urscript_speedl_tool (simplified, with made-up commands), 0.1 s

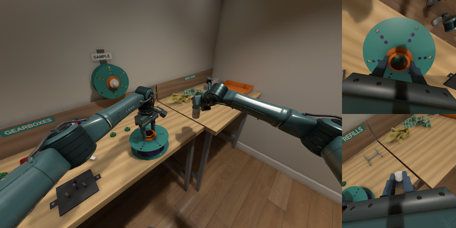R 140 314 582, -15 64 75, 98 0 19, 19. L -112 415 479, -1 100 0, -55 0 -83, 55. Base. Camera 1320, 0 54 84, 100 0 0

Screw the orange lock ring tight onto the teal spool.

right: speedl(in_tool([0.000, 0.000, 0.000, 0.00, 0.00, 0.00]), a=5)
right: rq_move(255)
left: speedl(in_tool([0.000, 0.000, 0.000, 0.00, 0.00, 0.00]), a=5)
left: rq_move(154)
set_base([0.000, 0.000, 0.00])
